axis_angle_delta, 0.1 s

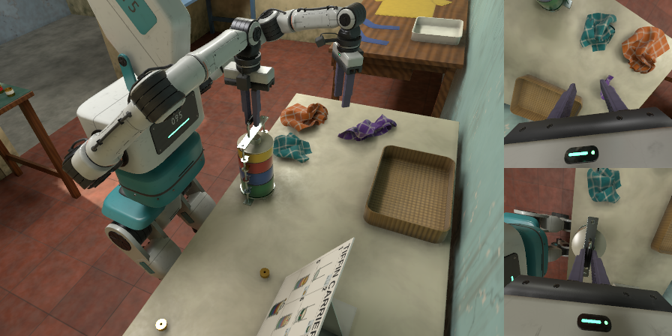R 318 128 277, 0 0 -100, 100 3 0, 15. L 510 393 247, 0 0 -100, -59 81 0, 60. Base. Camera 737 -621 855, -38 65 -66, 89 45 -6

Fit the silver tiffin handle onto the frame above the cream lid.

right position: 0.0 0.0 -0.3; gripper: 0.0
left position: 0.0 0.0 0.0
base: 0.0 0.0 0.0
